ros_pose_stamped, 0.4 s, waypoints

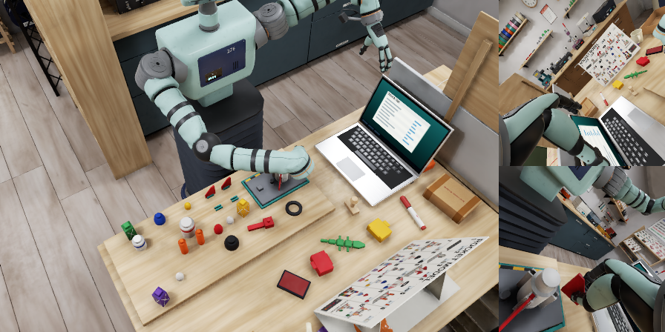R 466 46 124, -10 11 -99, -67 73 15, 0, tips 14 34 103, 18 43 106, 5 44 105. L 438 342 404, 0 0 -100, -100 0 0, 81, tips 13 10 103, 18 -89 104, 3 -90 105. Base. Camera 1097 -550 1254, -51 32 -80, 56 83 -2
right_pose: {position: {x: 0.4657, y: 0.0458, z: 0.1236}, orientation: {x: 0.362, y: -0.929, z: -0.068, w: 0.029}}
right_gripper: {position: 0.0000}
right_thumb: {thumb_x: 0.0137, thumb_y: 0.0339, thumb_z: 0.1033}
right_index: {index_x: 0.0181, index_y: 0.0432, index_z: 0.1056}
right_middle: {middle_x: 0.0048, middle_y: 0.0437, middle_z: 0.1050}
left_pose: {position: {x: 0.4378, y: 0.3417, z: 0.4041}, orientation: {x: 0.708, y: -0.707, z: -0.001, w: 0.001}}
left_gripper: {position: 0.0806}
left_thumb: {thumb_x: 0.0127, thumb_y: 0.0103, thumb_z: 0.1033}
left_index: {index_x: 0.0178, index_y: -0.0890, index_z: 0.1043}
left_middle: {middle_x: 0.0034, middle_y: -0.0895, middle_z: 0.1052}
base: {forward: 0.0000, left: 0.0000, turn_left: 0.000}

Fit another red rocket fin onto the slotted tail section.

right_pose: {position: {x: 0.4659, y: 0.0460, z: 0.1110}, orientation: {x: 0.375, y: -0.925, z: -0.065, w: 0.027}}
right_thumb: {thumb_x: 0.0182, thumb_y: 0.0648, thumb_z: 0.0843}
right_index: {index_x: 0.0150, index_y: 0.0191, index_z: 0.0908}
right_middle: {middle_x: 0.0046, middle_y: 0.0315, middle_z: 0.0975}
left_pose: {position: {x: 0.4373, y: 0.3398, z: 0.4047}, orientation: {x: 0.707, y: -0.707, z: -0.002, w: 0.000}}
base: {forward: 0.0002, left: 0.0003, turn_left: 0.000}
